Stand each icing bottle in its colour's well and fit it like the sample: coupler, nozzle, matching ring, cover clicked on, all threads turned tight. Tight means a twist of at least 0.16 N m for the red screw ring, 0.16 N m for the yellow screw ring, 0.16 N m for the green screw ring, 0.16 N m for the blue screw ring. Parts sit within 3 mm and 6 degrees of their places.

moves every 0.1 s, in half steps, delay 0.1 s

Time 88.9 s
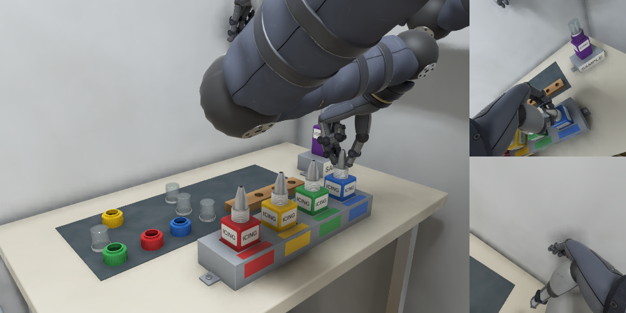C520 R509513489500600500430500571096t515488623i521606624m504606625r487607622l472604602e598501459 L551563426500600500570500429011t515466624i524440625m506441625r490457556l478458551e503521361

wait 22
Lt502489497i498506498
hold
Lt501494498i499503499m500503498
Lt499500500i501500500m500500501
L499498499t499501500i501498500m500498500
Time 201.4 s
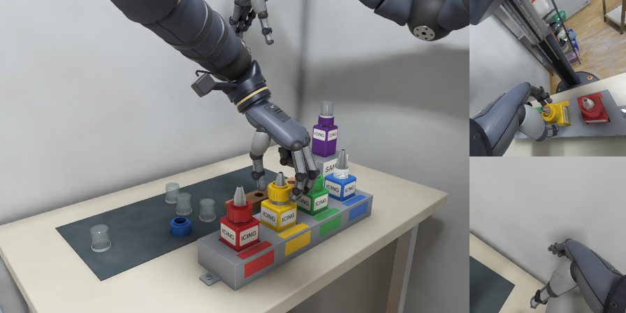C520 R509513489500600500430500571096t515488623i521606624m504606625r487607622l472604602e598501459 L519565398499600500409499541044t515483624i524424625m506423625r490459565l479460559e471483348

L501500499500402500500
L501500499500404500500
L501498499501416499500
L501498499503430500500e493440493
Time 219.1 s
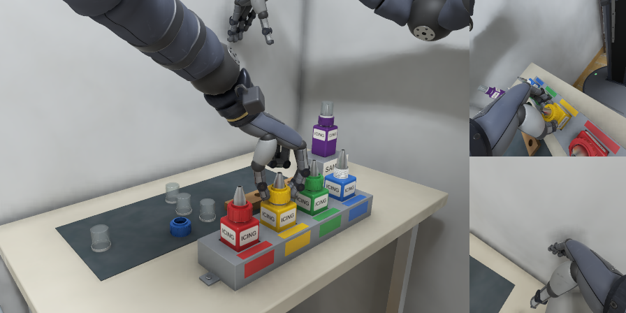C520 R509513489500600500430500571096t515488623i521606624m504606625r487607622l472604602e598501459 L519566398500600500404499473030t516476624i524431625m506431625r490460564l479461558e464481333

L500500500500604500500t500483496r500500497
L500500500500604500500r500500497l500500498
L500500500500604500500r500500497l501499498
L500500500500604500500
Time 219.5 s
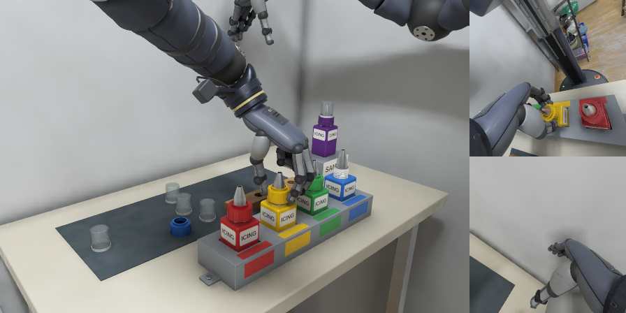C520 R509514489500600500430500571096t515488623i521606624m504606625r487607622l472604602e598501459 L519567398501600500412500547030t515476624i524431625m506432625r490460561l479461555e472485348

L500500500500604503500r500499497l500499498
L500500500500604503500
L500500500500604503500e545478554
L500500500500604500500r499499499l500499498
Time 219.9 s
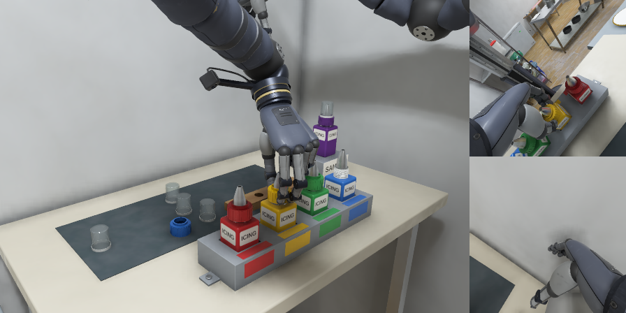C520 R509514489500600500430500571096t515488623i521606624m504606625r487607622l472604602e597501459 L519567398500600500471500596030t515476624i524431625m506431625r490459558l479459553e482484363

L499500501500596500500
L500500500500560500500
L500500500501522501500r500499499
hold
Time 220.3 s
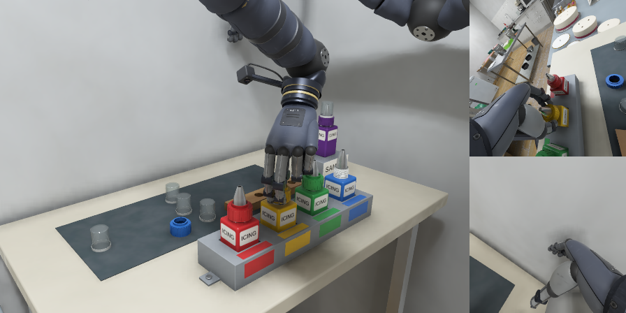C520 R509513489500600500430500571096t515488623i521606624m504606625r487607622l472604602e597501459 L519567398501600500534500594030t515476624i524431625m506432625r490458557l478458551e489479370

hold
L500500500500498500500t500491498i499505499m500504499
L500500500500496500500t501500500i500500501m500501500
L500500500500494500500t500502500i500498500m500498500
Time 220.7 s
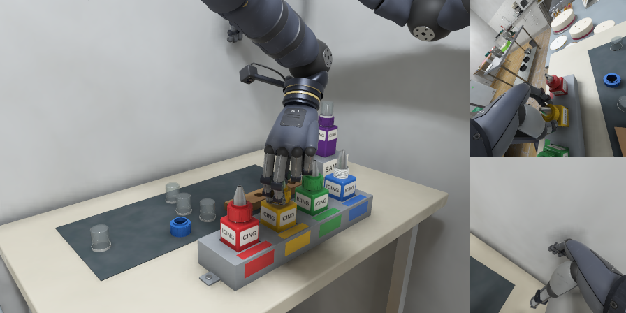C520 R509513489500600500430500571096t515488623i521606624m504606625r487607622l472604602e597501459 L519567398500600500535500594031t515476624i524431625m506431625r490458556l478458551e489479370

L500500500500484500500t500503500i500498500m500497500
L500500500500452500500t500503500i500497499m500496500
L499500499500418500500t500505500i500495500m500495500r500501502l500501501
L499500499500404500500t500503500r500501504l500501503
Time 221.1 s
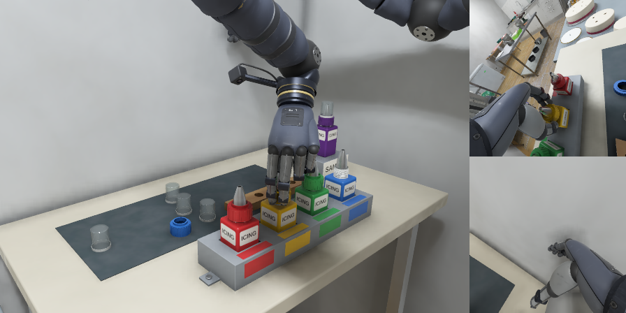C520 R509514489500600500430500571096t515488623i521606624m504606625r487607622l472604602e597501459 L519567398500600500509500600037t515480624i524428625m506427625r490458556l478458551e487481368

L499500499500400500500m500497500r500503505l501503504
L499500499500400500500t500501500r500501506l501501506e456508448
L499500499501400499500l500500504
L499500499501400499500r500499503l500500503
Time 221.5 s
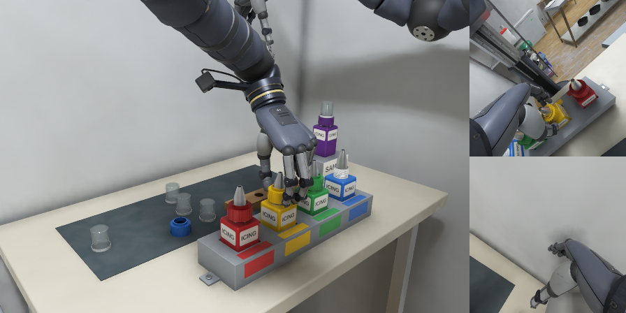C520 R509514489500600500430500571096t515488623i521606624m504606625r487607622l472604602e597501459 L519567398499600500438500579044t515482624i524424626m506424625r490460562l479461556e479484359

L500500497500400500500r500500502l500500502
L500500497500400500500r500500502
L501500499501402499500l500500502
L501500499501402499500r500500501
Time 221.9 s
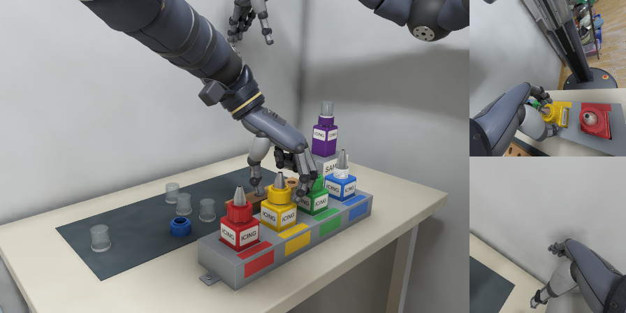C520 R509514489500600500430500571096t515488623i521606624m504606625r487607622l472604602e597501459 L519567398500600499401500514044t515483624i524424626m506424625r490460565l478461559e469485343

L501498499501402501500e472464438
L501498499501412501500
L501498499501426499500e494432500
L503500500501456499500l501500500
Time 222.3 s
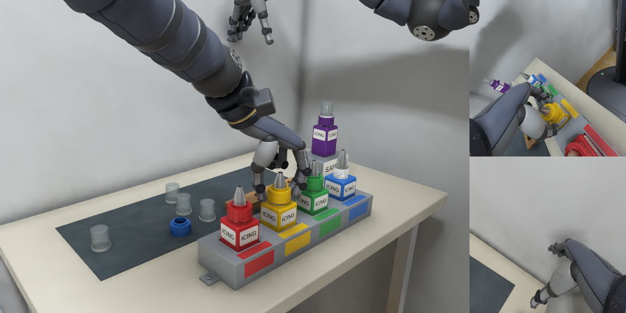C520 R509513489500600500430500571096t515488623i521606624m504606625r487607622l472604602e597501459 L519567398500600500414499448044t515483624i524424626m506424625r490460566l478461560e463478331

L501498501
hold
hold
L499500499500502500500t500496500i500505500m500504500
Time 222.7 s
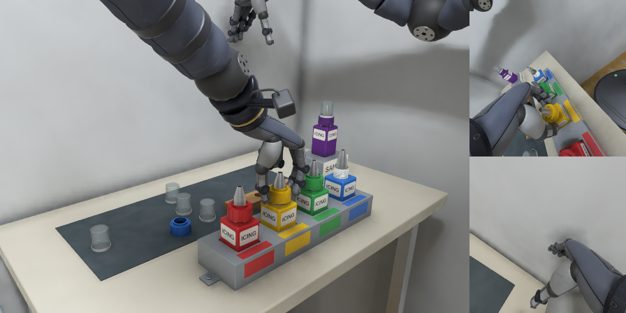C520 R509514489500600500430500571096t515488623i521606624m504606625r487607622l472604602e598501459 L519567398500600500422500438044t515483624i524424626m506424625r490460566l479461560e463471332

L500500500500504500500t500495500i500506500m500505500
Li500506500m500505500
Lt500496500i500506500m500505500
L500500500500504500500t500496500i500506500m500505500
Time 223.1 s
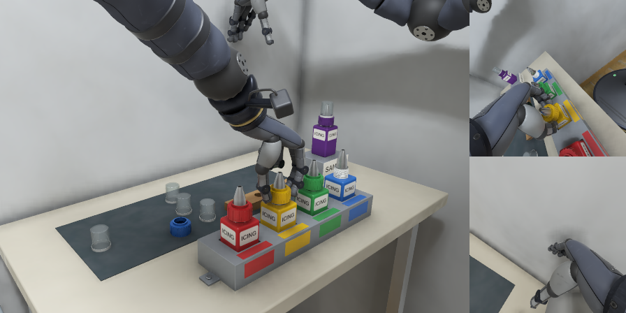C520 R509514489500600500430500571096t515488623i521606624m504606625r487607622l472604602e597501459 L519567398500600500420500439035t515478624i524430626m506428625r490460566l479461560e463472332

L500500500500512500500t500501500i499501500m500505500
L499500499500530500500t500493499i499504499m500503499l500500499
L499500499500554500500t501483496i498508497m500506497r500500497l500500497
L499502499500578500500t501479495i499510497m500507497
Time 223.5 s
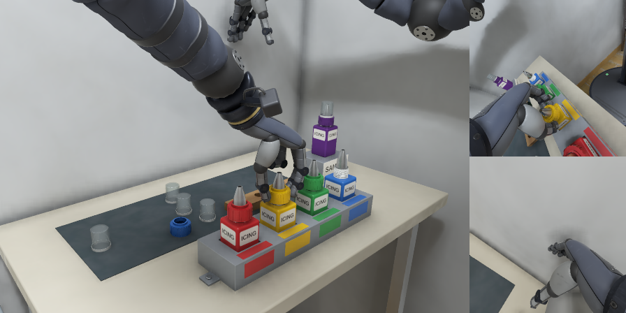C520 R509513489500600500430500571096t515488623i521606624m504606625r487607622l472604602e598501459 L519567398500600500411500453032t516478624i524432626m506431626r490460566l479461559e463475331

L500502500500594500500t500485497i499508498m500506498r500500497
L501500501500602500500t500485497i499509498r500500497l501499498
L501500501499602501500t500483495i499510497m500508497l501499498
L500500500499602501500t500481495i499511497m500509497r500500497l501499498
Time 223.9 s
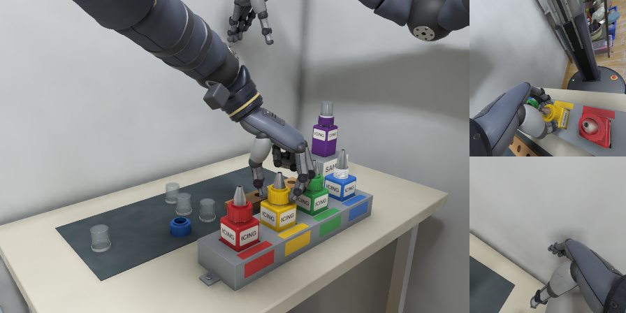C520 R509514489500600500430500571096t515488623i521606624m504606625r487607622l472604602e597501459 L519567398500600500402500522030t516476624i524432626m506431625r490460562l479460556e468484340

L500500500499604501500t500479494i498512497m500510496r500500497l500500498
L499500501500604500500l500500498
L499498501500602500500r500499497l500500498
L500500500500602503500l500499498
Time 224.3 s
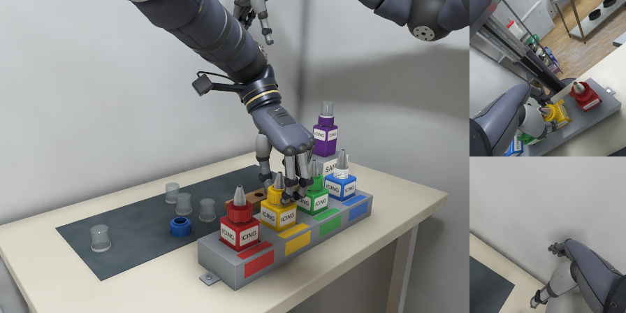C520 R509514489500600500430500571096t515488623i521606624m504606625r487607622l472604602e597501459 L519567398501600500445501583030t516476624i524432626m506431625r490460559l479460553e477485357

L500500500500604503500e546476555
L500498500501604501500
L500498500501596501500r499499499l500499499
L499498501500560503500
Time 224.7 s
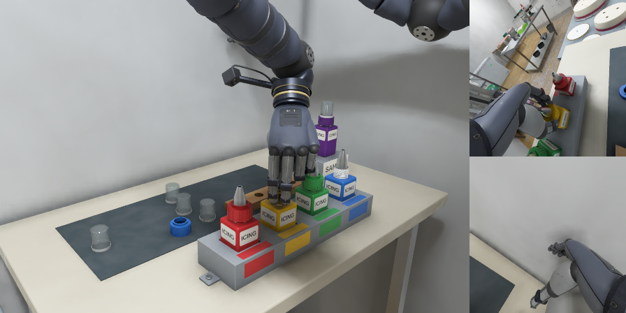C520 R509514489500600500430500571096t515488623i521606624m504606625r487607622l472604602e597501459 L519567398501600500518500598030t518476624i523432626m506431625r490459557l479459552e487481368

L499500501500524503500t496480494i499513496m500508497r499499499
hold
Lt493480494r500499500
L499498501500500500500t495485496i499510498m500506498
Lt498495499i500503499m500502499
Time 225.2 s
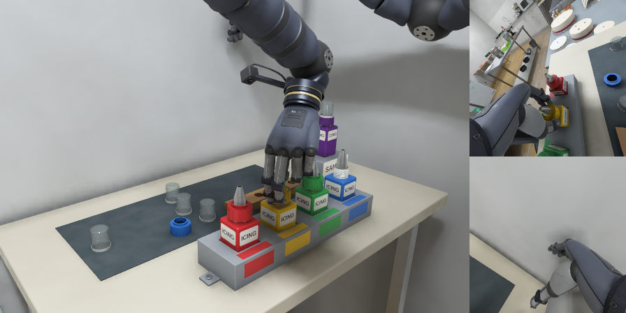C520 R509513489500600500430500571096t515488623i521606624m504606625r487607622l472604602e597501459 L519567398500600500535500594029t520476624i523431625m506432625r490458556l478458551e489479370

Lt500501500i500499500m500499500r500501500
Lt500502500i500498500m500498500
Lt500503500i500497500m500497500
Lt500503500i500497500m500497500
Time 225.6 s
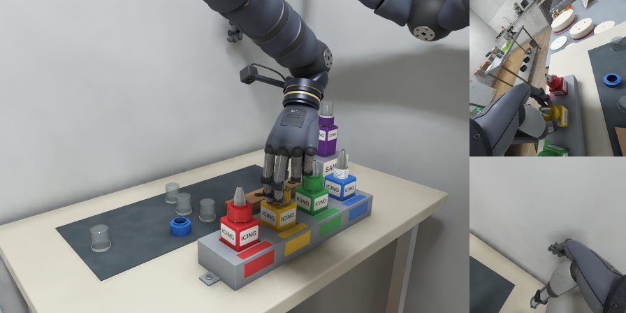C520 R509513489500600500430500571096t515488623i521606624m504606625r487607622l472604602e597501459 L519567398500600500535500594033t520477624i523429626m506430625r490458556l478458551e489479370

hold
Lt500501500
Lt498501500i500498500m500499500r500501502l500501501
Lt497501500i500499500r500501506l501502505
Lt496501500r500501505l500502504
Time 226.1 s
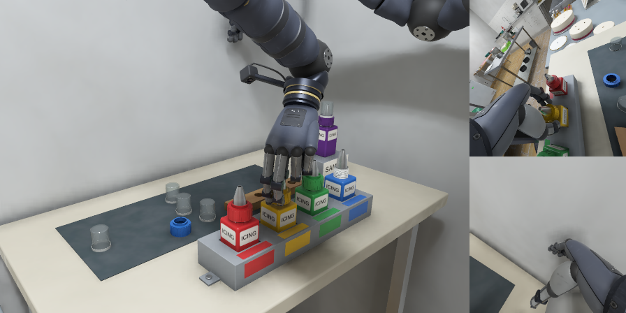C520 R509514489500600500430500571096t515488623i521606624m504606625r487607622l472604602e597501459 L519567398500600500535500594039t520480624i523426626m506427625r490459556l478458551e489479370

Ll501502504
Lt498500500r500500502l501502503
Lt499502500i500498499m500497500r500500502l501501503
L500500500500498500500r500500502
L500500500500496500500i500498500r500500502
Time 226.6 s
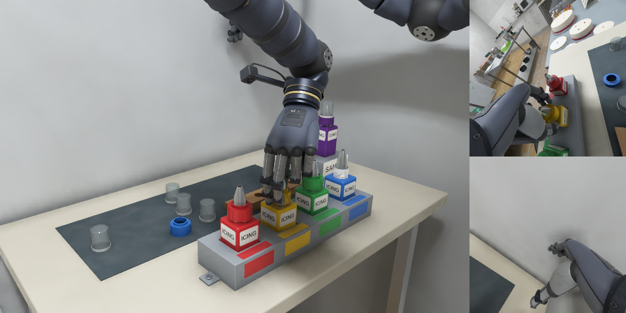C520 R509514489500600500430500571096t515488623i521606624m504606625r487607622l472604602e597501459 L519567398500600500535500594041t516481624i523425626m506426625r490460563l479462557e489479370

L499500499500494500500r500500502l500500501
L499500499500488500500r500500502
L500500500500466500500l500499501
L500500500500442500500
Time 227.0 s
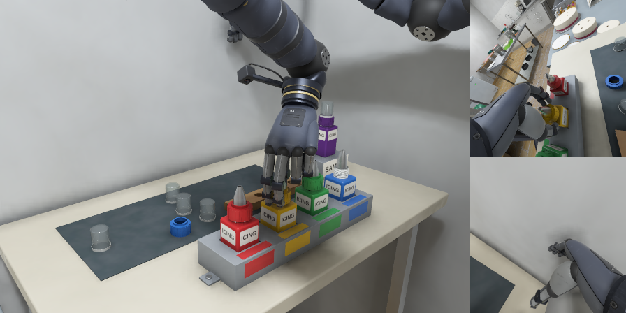C520 R509514489500600500430500571096t515488623i521606624m504606625r487607622l472604602e597501459 L519567398500600500530500595044t516483624i523423625m506423625r490460565l479462559e489479370

L499500499501432499500
L499500499501436499500
L500500500500460500500
L500500500
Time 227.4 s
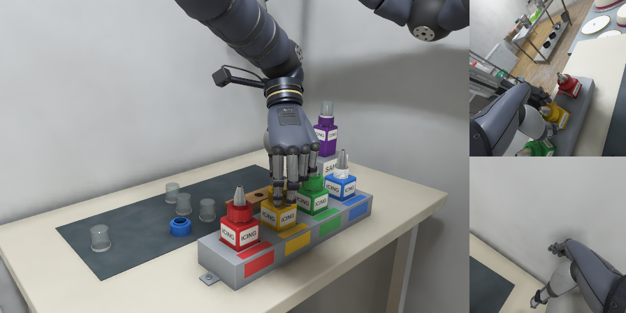C520 R509514489500600500430500571096t515488623i521606624m504606625r487607622l472604602e597501459 L519567398500600500485500599044t516483624i523423625m506423625r490460566l479461559e484482365

hold
hold
L500500500500502500500t499496500i500504500m500504500
L499500499500504500500t499495500i500505500
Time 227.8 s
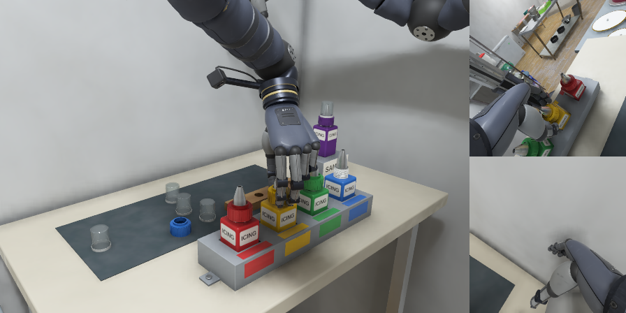C520 R509514489500600500430500571096t515488623i521606624m504606625r487607622l472604602e597501459 L519567398500600500479500598044t516483624i523423625m506423625r490460566l479461559e484483364

Li500505500m500505500
Lt500496500i500505500m500504500
L501500501500504500500t500497500i500505500m500504500
L501500501500512500500t500496500i500505500m500505500
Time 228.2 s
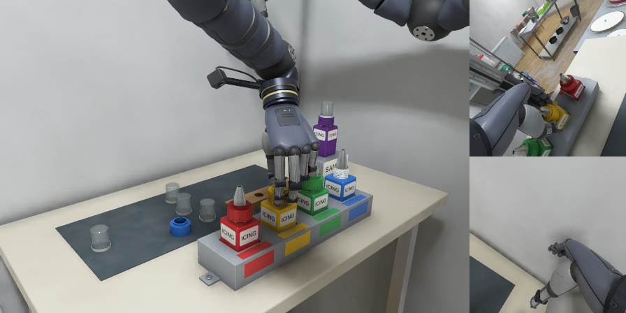C520 R509514489500600500430500571096t515488623i521606624m504606625r487607622l472604602e597501459 L519567398500600500480500598035t515478624i523429626m506428625r490460566l479461559e484483365

L500498500500534500500i500502499m500502499
L500498500500558500500t501488497i499506498m500505498r500500498l500500498
L501500501500568500500t501479494i499510497m500508497r500500497
L503500500500564500500t500485496i499508498m500506498l501500497
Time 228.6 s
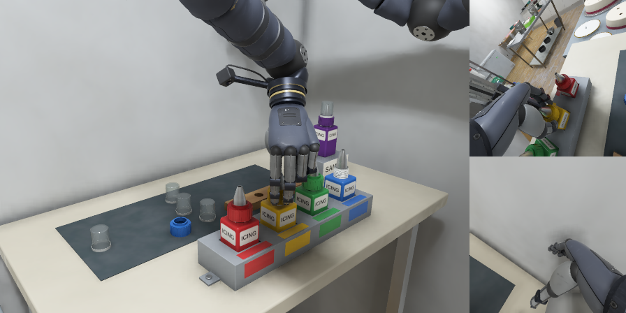C520 R509514489500600500430500571096t515488623i521606624m504606625r487607622l472604602e597501459 L519567398500600500505500600032t516477624i524430625m506430625r490460565l479461559e486481367

L500498500500540500500t496485496i499510498m501507498r500500497
Lt493483495i499511497r500500497l501499498
Lt492481494i499512497m501508497l500500498
Lr500500497l500500498
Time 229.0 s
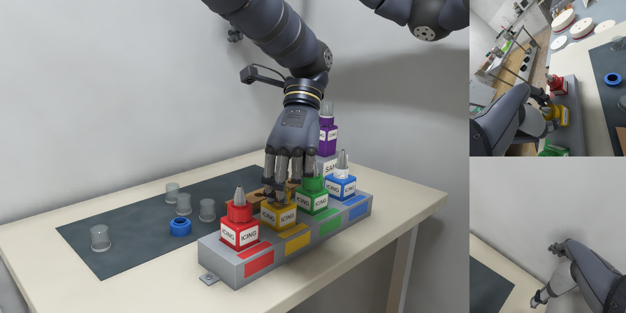C520 R509513489500600500430500571096t515488623i521606624m504606625r487607622l472604602e597501459 L519567398500600500535500594029t521475624i523430625m505432625r490460562l479460556e489479370

Lt494485496i499509498m501506498
Lt498495499i500503499m500502499r500499500l500499500
L497500500t501501500i500499500m500499500r500500502l500500501
Lt500502500i500498500m500498500
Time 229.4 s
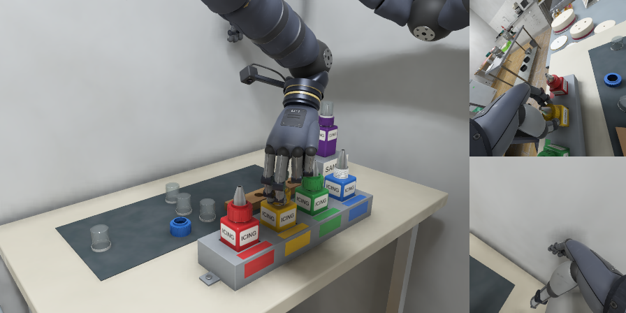C520 R509513489500600500430500571096t515488623i521606624m504606625r487607622l472604602e597501459 L519567398500600500535500594030t521475624i524430625m505431625r490460560l479460554e489479370

Lt500503500i500497500m500497500
hold
hold
Lt499501500m500499500l501500501
Lt497502500m501498500r500500502l500500502
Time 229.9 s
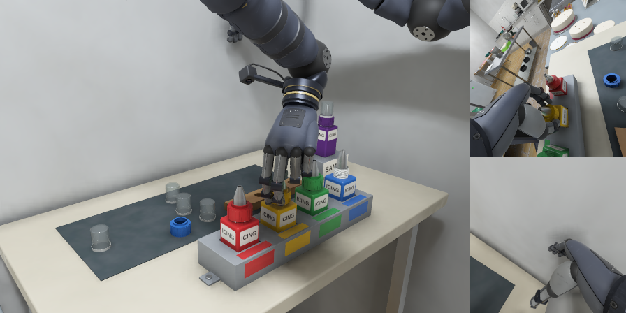C520 R509514489500600500430500571096t515488623i521606624m504606625r487607622l472604602e597501459 L519567398500600500535500594036t521478624i524426625m505428625r490460561l479460555e489479370

Lt496502500r500500503l500501502
Lt496502500r500499503l500501502
Lt497501500i500499500r500500502l500500502
Lr500500502
Lt499504500i500495500m500496500l500500502
L500498500i500496500
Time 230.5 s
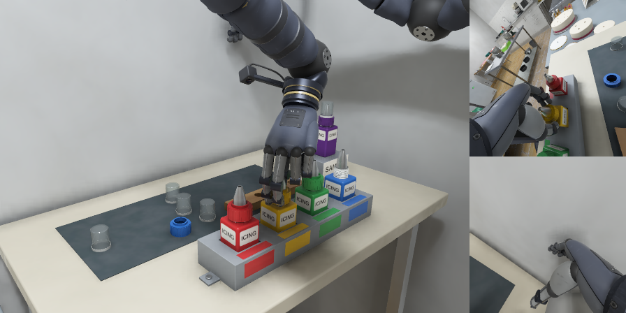C520 R509514489500600500430500571096t515488623i521606624m504606625r487607622l472604602e597501459 L519567398500600500535500594040t516480624i524426625m506426625r490460565l478461559e489479370

L500494500t499504500
L500478500
L494464500500494500500
L472468505500466500500
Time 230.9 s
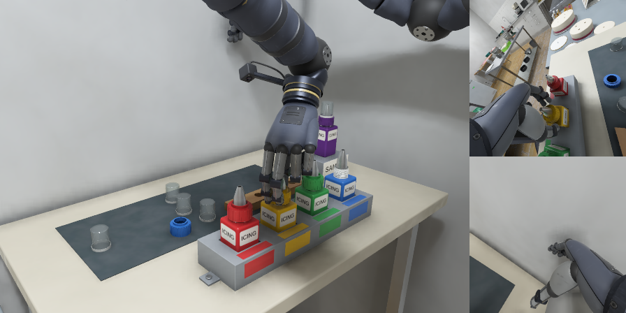C520 R509514489500600500430500571096t515488623i521606624m504606625r487607622l472604602e597501459 L519565398500600500535500594048t515484624i524422625m506422625r490460566l478461560e488478370

L450482511500438500500
L442498514500424500500e469508466
L442508514500420500500e471514467
L443514512500420500500e473518465
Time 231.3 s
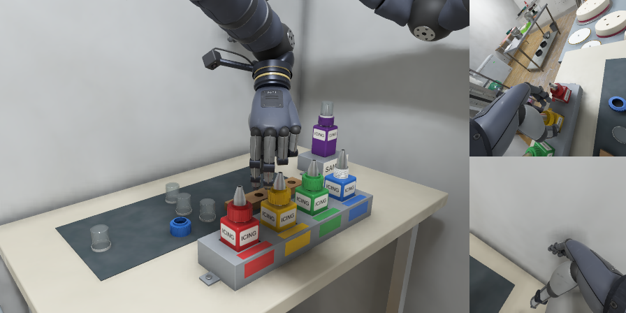C520 R509513489500600500430500571096t515488623i521606624m504606625r487607622l472604602e598501459 L510560400500600500497500600048t515485624i524422625m506422625r490460566l478461560e483477364

L447516511500420500500
L447518511501422501500
L447520511501422501500
L447522511500420500500
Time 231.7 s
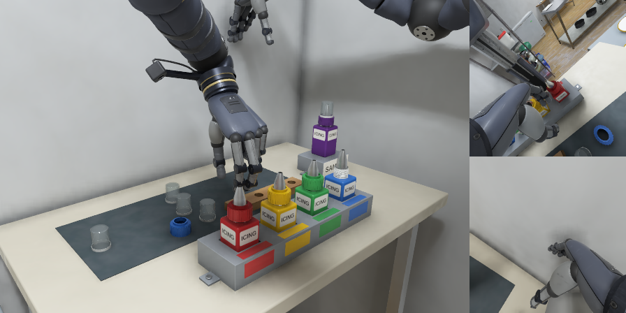C520 R509514489500600500430500571096t515488623i521606624m504606625r487607622l472604602e598501459 L498564403500600500440500580048t515485624i524422625m506422625r490460566l478461560e477482357

L449524513500420500500
L450528511501422501500
L454530510501422501500
L456534509503426500500
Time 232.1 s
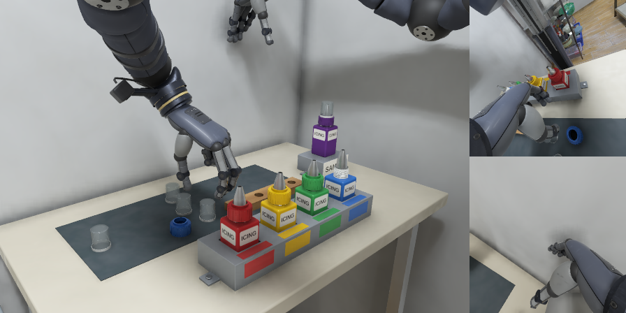C520 R509514489500600500430500571096t515488623i521606624m504606625r487607622l472604602e598501459 L487569406500600499405500531048t515485624i524422625m506422625r490460566l478461560e473487348

L459538509503434500500
L470538506501450501500
L481534504500468500500
L491524503500484500500
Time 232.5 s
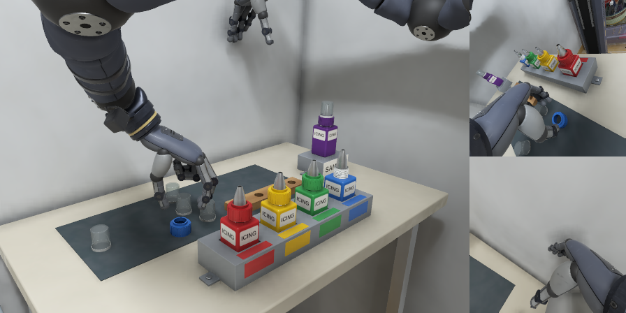C520 R509513489500600500430500571096t515488623i521606624m504606625r487607622l472604602e598501459 L478577408500600500402500482048t515485624i524422625m506422625r490460566l478461560e470492341

L497512503
L501504501501500501500
hold
hold
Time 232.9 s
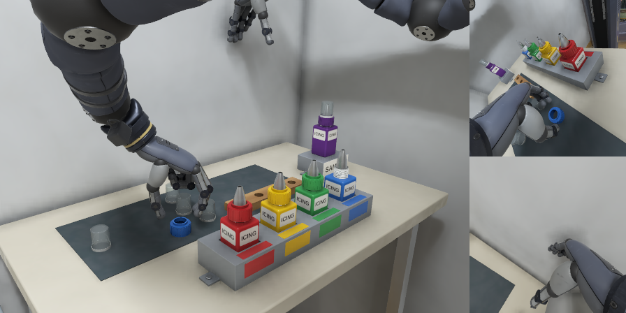C520 R509514489500600500430500571096t515488623i521606624m504606625r487607622l472604602e598501459 L477581408500600500403500475048t515485624i524422625m506422625r490460566l478461560e471495340

hold
L499516499t500494500i500505500m500504500
L499530499
L501532499
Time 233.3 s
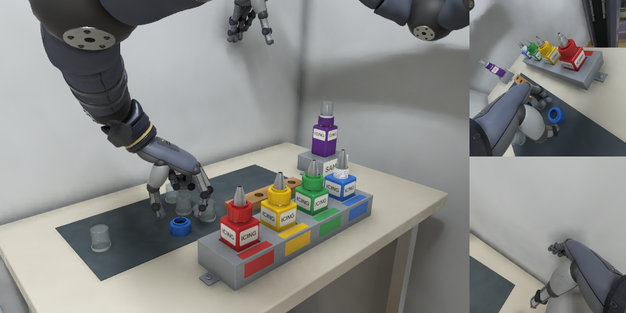C520 R509513489500600500430500571096t515488623i521606624m504606625r487607622l472604602e598501459 L477582408500600500403500475046t515484624i524423625m506423625r490460566l478461560e471495340

L500526500t500496500i500504500m500504500
Lt500497500i500504500m500504500
L501504499t500497500i500504500
Lt500497500i500504500m500504500
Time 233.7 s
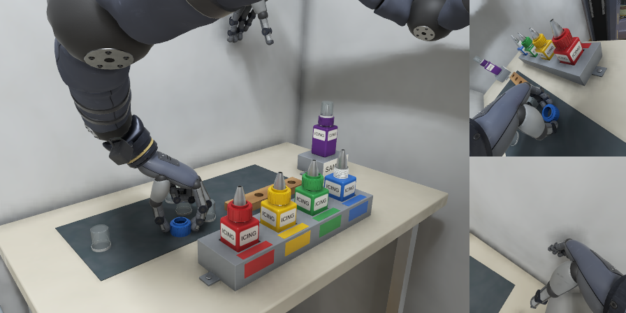C520 R509514489500600500430500571096t515488623i521606624m504606625r487607622l472604602e598501459 L477587408500600500403500475035t515478624i524429625m506428625r490460566l478461560e473499342

Lt500501500i500499500m500504500
Lt500498500i500501500m501500500
Lt501491498i499503499m500502499r500500498l501499498
Lt501487498i499505499m500503499r500500497
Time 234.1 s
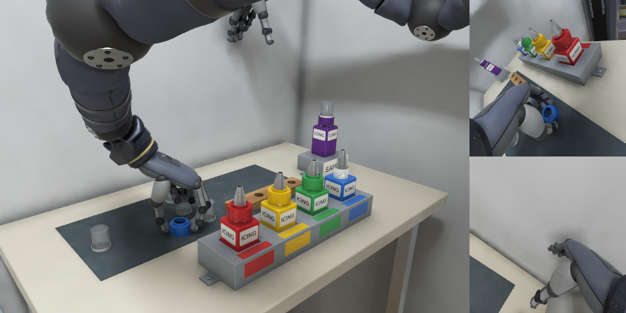C520 R509513489500600500430500571096t515488623i521606624m504606625r487607622l472604602e598501459 L477587408500600500403500475034t515479624i524430625m506430625r490460566l478461560e473499342

L500496500t500491498m500503499l501500497
L501480501t500491498i500505499m500504499r500500497l500500497
L507458502r500500497
L527428508t501489498i500507499m500506499l500500498
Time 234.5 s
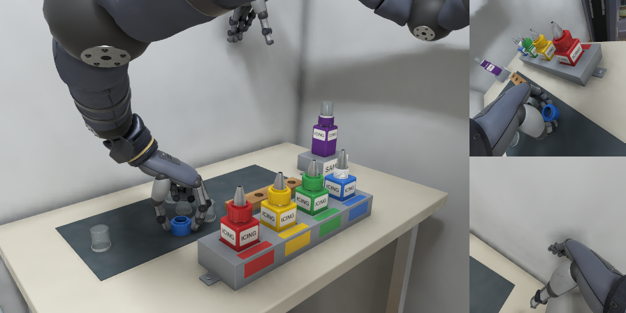C520 R509514489500600500430500571096t515488623i521606624m504606625r487607622l472604602e598501459 L477586408500600500403500475031t515476624i523430625m506430625r491460563l479461557e472498341

L552408514m500506498r500500497l501499498e472434482
L579410519l501499498e480434494
L597422521t501488497r500500497l500499498
L608436525500500497500t501487497r499499498l500500498
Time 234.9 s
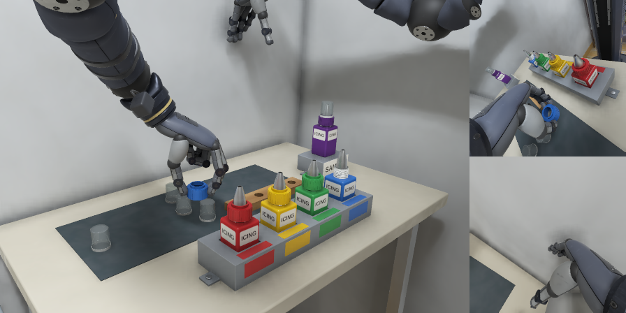C520 R509513489500600500430500571096t515488623i521606624m504606625r487607622l472604602e598501459 L488569411499600500403499475031t515476624i524431625m506430625r491460559l479460554e467485338

L612448526t502486497m500506498l500500498
L617458528r499499499l500499498
L618464529r500499499
L622470531i498507498r500499499
